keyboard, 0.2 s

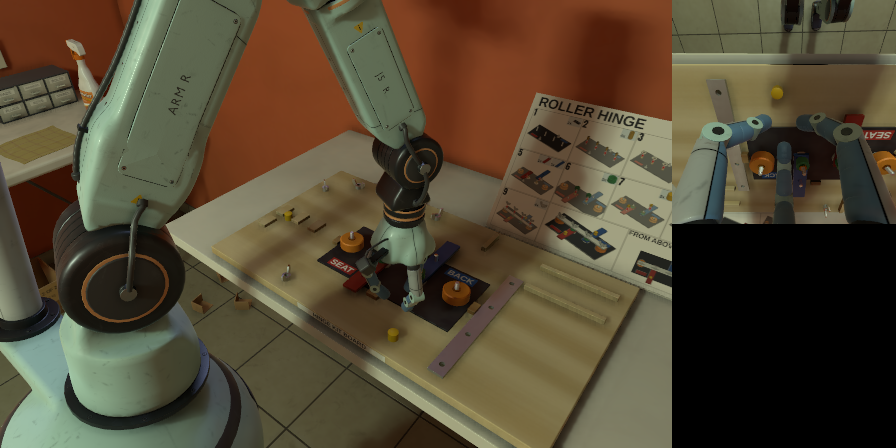R 84 556 596, 0 100 0, -32 0 95, 33, tips 0 -25 146, 21 12 146, -21 12 146. Base. Camera 650, -2 57 82, 100 4 0

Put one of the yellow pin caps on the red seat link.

> a9 f13 s20 index 1 0 0
